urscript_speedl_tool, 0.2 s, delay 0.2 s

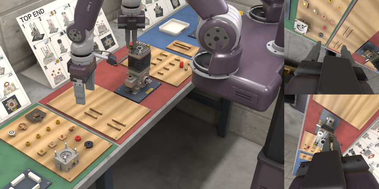R -28 706 1265, -1 100 0, -100 -1 -7, 12. L -165 737 998, 0 100 0, 26 0 97, 68. Base. Camera 1771, 1 59 80, 100 -2 0

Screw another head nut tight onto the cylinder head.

speedl(in_tool([0.003, -0.009, 0.000, -0.03, -0.01, 2.10]), a=5) # right
rq_move(255) # right
speedl(in_tool([0.000, 0.000, 0.000, 0.00, 0.00, 0.00]), a=5) # left
rq_move(71) # left
set_base([0.000, 0.000, 0.00])
